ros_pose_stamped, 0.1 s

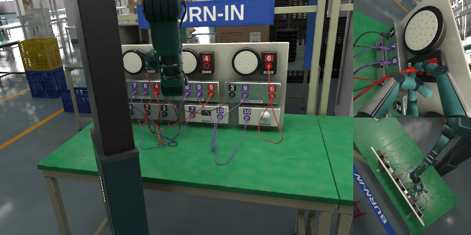R 182 558 325, -2 87 -49, 87 25 41, 21, tips 0 30 106, 13 7 150, -10 6 148. Base. Camera -232 -895 676, 32 87 -39, 93 -37 -7
pose: {position: {x: 0.1821, y: 0.5582, z: 0.3246}, orientation: {x: -0.434, y: -0.746, z: -0.431, w: 0.264}}
gripper: {position: 0.0210}
thumb: {thumb_x: 0.0000, thumb_y: 0.0298, thumb_z: 0.1061}
index: {index_x: 0.0127, index_y: 0.0073, index_z: 0.1498}
middle: {middle_x: -0.0103, middle_y: 0.0059, middle_z: 0.1480}
base: {forward: 0.0000, left: 0.0000, turn_left: 0.000}

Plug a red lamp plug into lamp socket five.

pose: {position: {x: 0.1867, y: 0.5622, z: 0.3246}, orientation: {x: -0.436, y: -0.745, z: -0.432, w: 0.263}}
gripper: {position: 0.0171}
thumb: {thumb_x: 0.0000, thumb_y: 0.0298, thumb_z: 0.1060}
index: {index_x: -0.0083, index_y: -0.0047, index_z: 0.1350}
middle: {middle_x: 0.0095, middle_y: -0.0059, middle_z: 0.1332}
base: {forward: 0.0002, left: 0.0000, turn_left: 0.000}
